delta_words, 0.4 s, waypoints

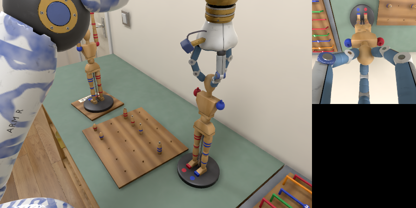R 140 264 503, 5 100 8, -10 -8 99, 26, tips 0 -18 145, 20 12 146, -18 11 145. Base. Camera 624, 0 56 83, 100 1 0

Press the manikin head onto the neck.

R right 2 up 4 away 2 tipaway 0 close 14t500515493i480487489m519488489 B500500500
